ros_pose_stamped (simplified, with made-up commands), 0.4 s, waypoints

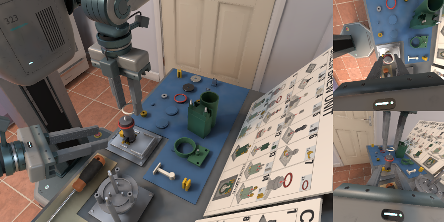R 452 -154 86, 39 85 -34, 91 -42 0, 46. L 492 -59 130, 0 1 -100, 100 1 0, 42. Camera 808 -386 538, -38 61 -70, 87 49 -4
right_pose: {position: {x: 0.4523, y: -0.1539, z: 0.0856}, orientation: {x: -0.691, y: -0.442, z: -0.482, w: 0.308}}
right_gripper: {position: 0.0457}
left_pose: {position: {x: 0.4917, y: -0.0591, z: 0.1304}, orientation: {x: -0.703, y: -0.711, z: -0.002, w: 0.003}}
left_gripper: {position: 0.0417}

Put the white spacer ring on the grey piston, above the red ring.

right_pose: {position: {x: 0.4526, y: -0.1537, z: 0.0858}, orientation: {x: -0.690, y: -0.442, z: -0.483, w: 0.308}}
left_pose: {position: {x: 0.4862, y: -0.0783, z: 0.1152}, orientation: {x: -0.703, y: -0.711, z: -0.001, w: 0.001}}
left_gripper: {position: 0.0319}
